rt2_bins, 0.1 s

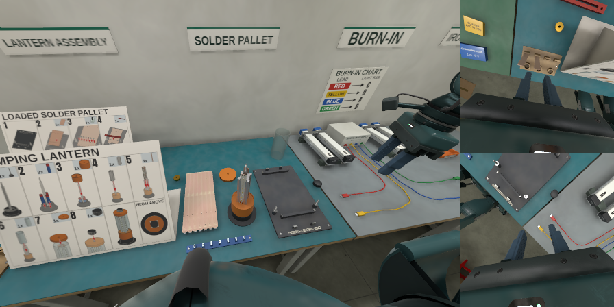R 329 -457 999, 8 17 -98, 86 -51 -1, 46. L 363 640 958, 0 -1 -100, 0 -100 1, 25. Base. Camera 113 -15 1277, 75 -14 -64, -18 -98 0

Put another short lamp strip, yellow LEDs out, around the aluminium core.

0 128 128 128 128 128 128 149 128 128 125 128 128 128 198 128 128 128
